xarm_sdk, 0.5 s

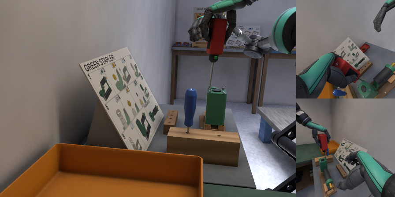R 421 -220 1095, 0 63 -78, 88 37 29, 74, tips 15 2 124, 21 91 126, 4 91 126, -13 92 121, -27 90 109. L 481 25 1118, 14 -8 -99, -85 50 -16, 31, tips 33 -20 124, 18 -70 124, 4 -62 123, -12 -63 121, -28 -66 110. Base. Camera 805 916 1186, -13 -95 -27, -99 13 2
right.set_servo_cartesian([420.9, -219.7, 1095.0, 159.3, -33.9, 124.6])
right.set_gripper_position(659)
right.move_thumb(14.7, 1.9, 124.5)
right.move_index(21.0, 91.1, 125.9)
right.move_middle(3.7, 91.5, 125.8)
right.move_ring(-12.8, 92.0, 121.4)
right.move_little(-27.0, 90.4, 108.7)
left.set_servo_cartesian([480.9, 25.0, 1117.5, -170.6, 0.2, -120.6])
left.set_gripper_position(276)
left.move_thumb(32.5, -19.8, 123.7)
left.move_index(18.3, -69.9, 124.0)
left.move_middle(4.2, -62.1, 123.1)
left.move_ring(-12.4, -62.6, 121.4)
left.move_little(-27.7, -66.1, 109.6)
base.move(0.0, 0.0, 0.0)

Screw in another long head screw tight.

right.set_servo_cartesian([421.5, -220.9, 1094.7, 159.3, -33.9, 124.5])
right.set_gripper_position(656)
right.move_thumb(14.8, 2.0, 124.5)
right.move_index(20.9, 91.3, 125.9)
right.move_middle(3.7, 91.3, 125.7)
right.move_ring(-12.8, 92.1, 121.4)
right.move_little(-28.1, 93.1, 108.2)
left.set_servo_cartesian([480.6, 23.4, 1111.1, -171.0, 0.7, -121.6])
left.set_gripper_position(143)
left.move_thumb(12.0, -63.9, 105.7)
left.move_index(20.1, -48.9, 118.0)
left.move_middle(4.7, -55.1, 122.1)
left.move_ring(-12.4, -58.2, 119.6)
left.move_little(-27.6, -66.0, 109.5)
base.move(0.0, -0.1, 0.0)
